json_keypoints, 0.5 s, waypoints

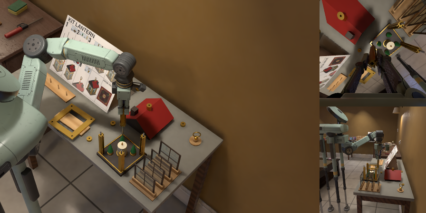R 599 -186 219, 0 0 -100, -83 -56 0, 21. Base. Camera -303 -812 1504, 59 30 -75, 54 -84 8
{"arm": {"points": [598.8, -185.6, 338.6, 615.8, -174.7, 218.5, 581.6, -197.6, 218.7]}, "base": [0.0, 0.0, 0.000]}

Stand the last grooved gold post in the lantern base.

{"arm": {"points": [597.5, -185.5, 260.9, 611.6, -177.2, 141.0, 585.3, -194.8, 140.9]}}
